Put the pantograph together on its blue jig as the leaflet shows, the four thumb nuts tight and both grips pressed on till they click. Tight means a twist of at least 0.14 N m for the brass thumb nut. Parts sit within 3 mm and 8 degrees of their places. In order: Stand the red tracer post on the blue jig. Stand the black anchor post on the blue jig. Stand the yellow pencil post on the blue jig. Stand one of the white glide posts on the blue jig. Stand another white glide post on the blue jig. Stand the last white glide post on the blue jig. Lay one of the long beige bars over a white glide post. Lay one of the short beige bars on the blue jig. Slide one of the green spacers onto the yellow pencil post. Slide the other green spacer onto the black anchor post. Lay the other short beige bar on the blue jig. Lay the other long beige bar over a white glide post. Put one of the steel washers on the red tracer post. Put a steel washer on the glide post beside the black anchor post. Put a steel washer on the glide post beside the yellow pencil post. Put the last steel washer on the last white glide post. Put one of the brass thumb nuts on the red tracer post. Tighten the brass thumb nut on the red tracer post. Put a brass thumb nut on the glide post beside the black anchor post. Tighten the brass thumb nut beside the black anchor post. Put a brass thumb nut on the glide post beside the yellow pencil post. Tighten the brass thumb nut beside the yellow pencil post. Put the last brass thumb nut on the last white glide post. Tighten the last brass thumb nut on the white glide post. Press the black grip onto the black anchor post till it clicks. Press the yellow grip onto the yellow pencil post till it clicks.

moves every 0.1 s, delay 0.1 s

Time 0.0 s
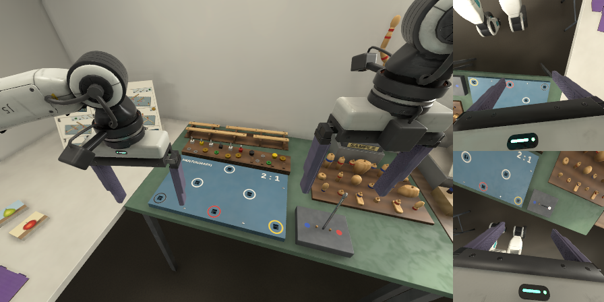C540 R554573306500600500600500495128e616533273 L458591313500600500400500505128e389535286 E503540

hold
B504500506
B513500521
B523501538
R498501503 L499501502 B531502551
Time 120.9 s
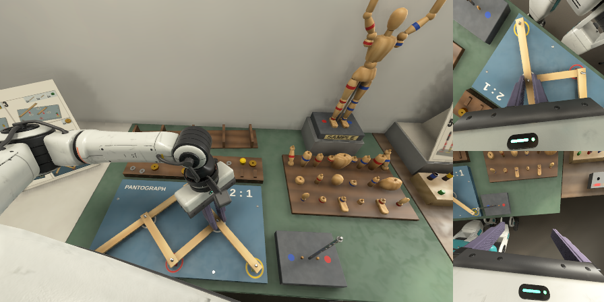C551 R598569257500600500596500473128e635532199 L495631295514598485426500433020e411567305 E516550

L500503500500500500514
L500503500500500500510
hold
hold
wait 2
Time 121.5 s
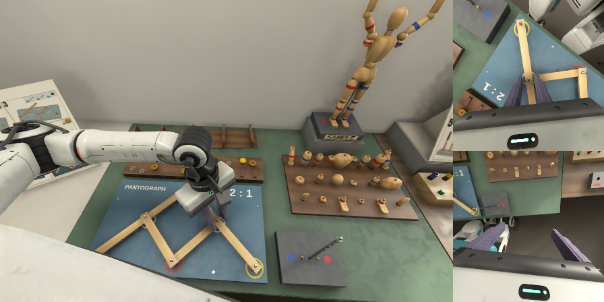C551 R598569257500600500596500473128e635531199 L495630295514598485426500433030e411567306 E516550

L499498499
L499489499
L501478504499497498500
L502472509497493497500
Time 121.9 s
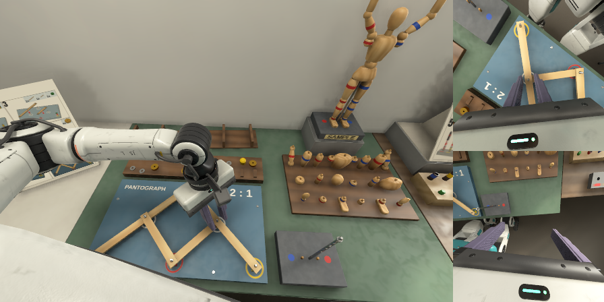C551 R598569257500600500596500473128e635531199 L495627295514598485426500433030e411566306 E516550

L502474516495490495500
L503480527493488493500
L503487534493487492500
L504493536494487492500
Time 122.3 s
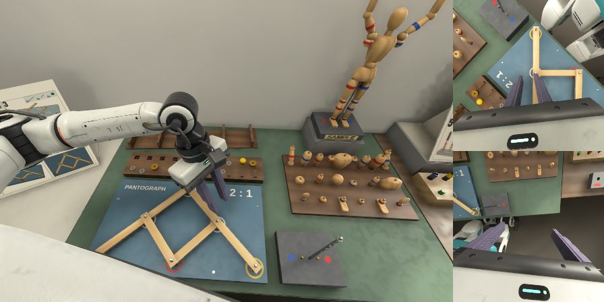C551 R598569258500600500596500473128e635531199 L496617305526595480438500422030e406562305 E516550

L504497537495486492500
L504499538495486491500
L503502539496486491500
L503506539496486491500
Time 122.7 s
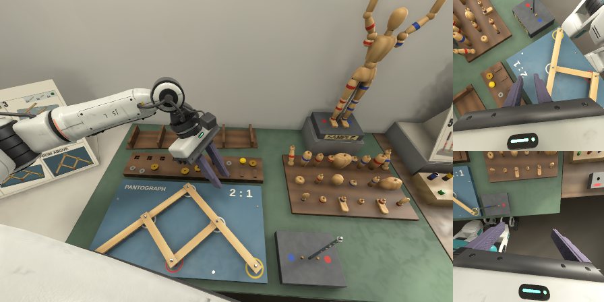C551 R598569257500600500596500473128e635531199 L498616321542588479456500410030e403562303 E516550

L504511536497487491500
L504516534498486490500
L503521527498487491500
L502524517499490493500
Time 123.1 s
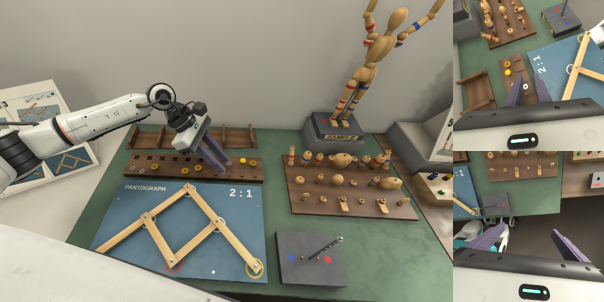C551 R598569257500600500596500473128e635531199 L499621337558580485475500403030e402566301 E516550

L502523508500493495500
L501518502
L500511500
L500506500
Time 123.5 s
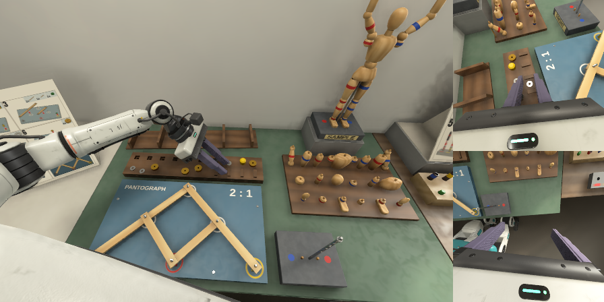C551 R598569257500600500596500473128e635531199 L500630340564576489483500401030e401571298 E516550

hold
hold
hold
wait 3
L500505500
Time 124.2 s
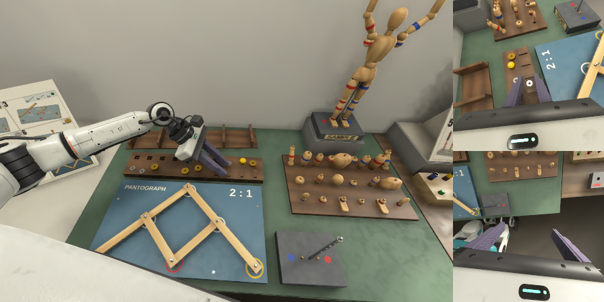C551 R598569257500600500596500473128e635531199 L500631340563577489483500401030e401571297 E516550

L500509500
L500508499
L500504499
hold
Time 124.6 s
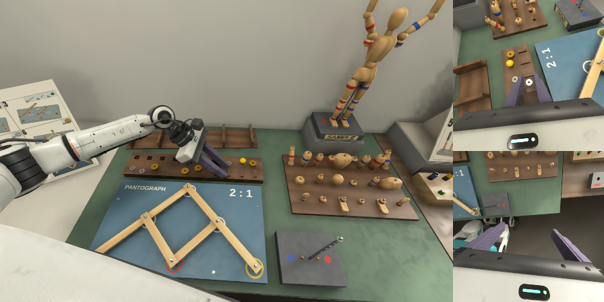C551 R598569257500600500596500473128e635531199 L500634340563577489483500401030e402572297 E516550

L500501500
L500501500500500500470
hold
hold
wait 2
